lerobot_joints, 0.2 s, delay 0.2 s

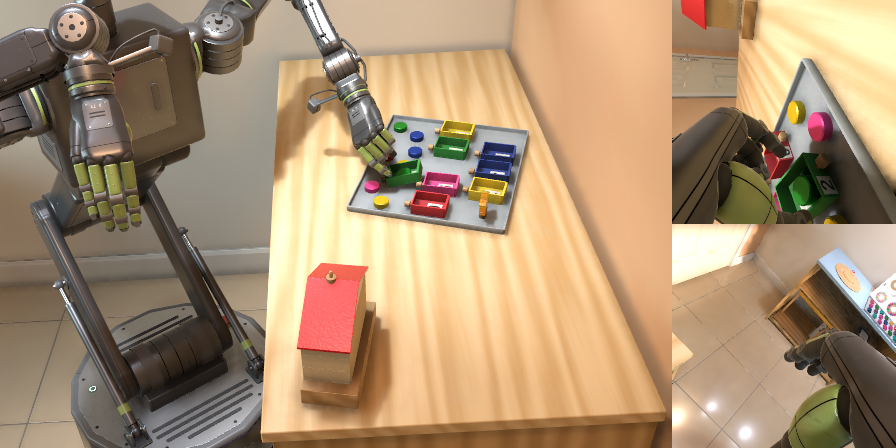R joints 125 37 -88 102 -95 102 -100, 472 -160 360, 0 0 -100, 94 -34 0, 96, tips 15 -12 123, 21 106 124, 4 106 125, -13 107 122, -28 104 102. L joints 71 128 -107 135 50 -8 -28, 271 461 53, 47 45 -76, -68 73 1, 37, tips 15 -11 124, 15 -82 126, 6 -44 74, -10 -40 66, -21 -39 60. Torso joints 317. Base. Camera 1395 -447 1000, -66 45 -61, 59 81 -4
{"right_j1.pos": 124.7, "right_j2.pos": 37.4, "right_j3.pos": -87.9, "right_j4.pos": 101.9, "right_j5.pos": -95.1, "right_j6.pos": 102.5, "right_j7.pos": -100.0, "right_grip.pos": 100, "right_thumb_x.pos": 15.0, "right_thumb_y.pos": -12.0, "right_thumb_z.pos": 123.1, "right_index_x.pos": 21.1, "right_index_y.pos": 105.6, "right_index_z.pos": 124.2, "right_middle_x.pos": 4.0, "right_middle_y.pos": 106.3, "right_middle_z.pos": 125.3, "right_ring_x.pos": -12.5, "right_ring_y.pos": 106.7, "right_ring_z.pos": 121.6, "right_little_x.pos": -28.1, "right_little_y.pos": 104.4, "right_little_z.pos": 102.2, "left_j1.pos": 71.0, "left_j2.pos": 127.8, "left_j3.pos": -107.2, "left_j4.pos": 135.4, "left_j5.pos": 49.6, "left_j6.pos": -7.7, "left_j7.pos": -28.1, "left_grip.pos": 38, "left_thumb_x.pos": 15.3, "left_thumb_y.pos": -11.4, "left_thumb_z.pos": 124.2, "left_index_x.pos": 15.2, "left_index_y.pos": -82.2, "left_index_z.pos": 125.5, "left_middle_x.pos": 6.4, "left_middle_y.pos": -43.7, "left_middle_z.pos": 74.2, "left_ring_x.pos": -9.8, "left_ring_y.pos": -40.3, "left_ring_z.pos": 66.0, "left_little_x.pos": -21.4, "left_little_y.pos": -39.2, "left_little_z.pos": 59.6, "t1.pos": 316.7, "forward.pos": 0.0, "left.pos": 0.0, "turn_left.pos": 0.0}

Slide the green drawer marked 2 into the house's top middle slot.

{"right_j1.pos": 124.7, "right_j2.pos": 37.4, "right_j3.pos": -87.9, "right_j4.pos": 101.9, "right_j5.pos": -95.1, "right_j6.pos": 102.5, "right_j7.pos": -100.0, "right_grip.pos": 100, "right_thumb_x.pos": 14.9, "right_thumb_y.pos": -12.0, "right_thumb_z.pos": 123.1, "right_index_x.pos": 21.1, "right_index_y.pos": 105.6, "right_index_z.pos": 124.3, "right_middle_x.pos": 3.9, "right_middle_y.pos": 106.3, "right_middle_z.pos": 125.3, "right_ring_x.pos": -12.6, "right_ring_y.pos": 106.7, "right_ring_z.pos": 121.6, "right_little_x.pos": -28.2, "right_little_y.pos": 104.3, "right_little_z.pos": 102.2, "left_j1.pos": 83.9, "left_j2.pos": 131.5, "left_j3.pos": -117.5, "left_j4.pos": 136.5, "left_j5.pos": 41.1, "left_j6.pos": -10.8, "left_j7.pos": -29.6, "left_grip.pos": 38, "left_thumb_x.pos": 15.4, "left_thumb_y.pos": -11.6, "left_thumb_z.pos": 124.3, "left_index_x.pos": 15.2, "left_index_y.pos": -82.0, "left_index_z.pos": 125.5, "left_middle_x.pos": 6.4, "left_middle_y.pos": -43.8, "left_middle_z.pos": 73.7, "left_ring_x.pos": -9.8, "left_ring_y.pos": -40.4, "left_ring_z.pos": 65.5, "left_little_x.pos": -20.7, "left_little_y.pos": -39.1, "left_little_z.pos": 59.1, "t1.pos": 316.7, "forward.pos": 0.0, "left.pos": 0.0, "turn_left.pos": 0.0}
